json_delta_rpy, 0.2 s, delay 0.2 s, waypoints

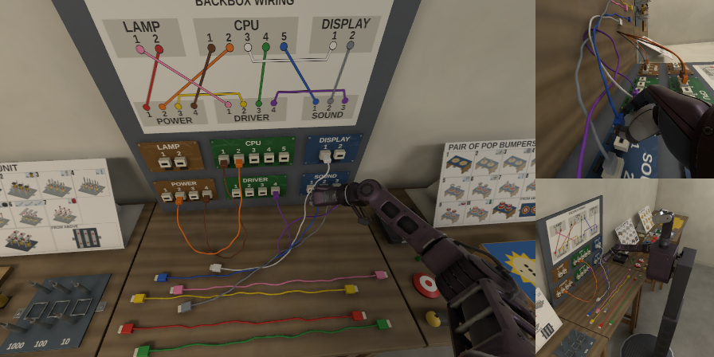R 603 -207 971, 67 4 -74, -4 100 2, 7, tips 12 26 104, 16 52 106, 6 38 53, -8 36 47, -18 35 43. Base. Head -4 43. Camera 134 -9 1525, 73 -6 -68, -8 -100 0

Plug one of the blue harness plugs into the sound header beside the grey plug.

{"arm": {"position": {"x": 14.2, "y": 1.0, "z": -3.8}, "rotation": {"roll": -0.1, "pitch": 0.0, "yaw": 0.0}, "grip": 0.00, "thumb": {"thumb_x": 1.2, "thumb_y": 11.9, "thumb_z": -3.0}, "index": {"index_x": -0.7, "index_y": -13.2, "index_z": -4.3}, "middle": {"middle_x": 0.0, "middle_y": 1.0, "middle_z": -1.0}, "ring": {"ring_x": -0.1, "ring_y": 0.1, "ring_z": -0.2}, "little": {"little_x": 0.3, "little_y": -0.1, "little_z": 0.5}}, "base": {"forward": -0.2, "left": 0.2, "turn_left": 0.0}, "head": {"pan": -0.8, "tilt": 0.0}}
